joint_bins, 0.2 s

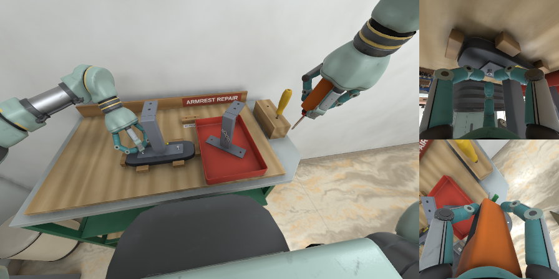R joints 130 64 -91 127 -119 132 -6, 372 -320 1099, 27 -8 -96, -90 -36 -23, 41, tips 0 -28 145, 28 16 146, -23 12 146. L joints 86 42 -82 91 -103 120 -13, 444 177 915, -41 -30 -86, 86 -45 -25, 18, tips 0 18 132, 15 -9 132, -14 -8 132. Torso joints 283. Base. Head -8 48. Camera 104 -12 1316, 66 -10 -75, -15 -99 0

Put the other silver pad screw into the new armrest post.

128 128 128 128 128 128 128 47 128 128 128 128 128 128 128 128 128 130 128 128 127 128 130 127 33 128 128 128 128 128 128 128 128 128 128 128 128 128 128 128
